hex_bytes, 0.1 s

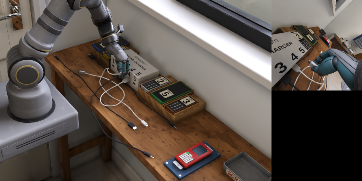R -13 808 1182, 2 100 -2, 60 -3 -80, 2, tips 13 34 103, 18 49 105, 2 48 105. Base. Camera 1689, 3 60 80, 100 -5 0

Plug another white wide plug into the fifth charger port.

7FC75C7E17DC80471DFFF800800800800800800800800800800800800
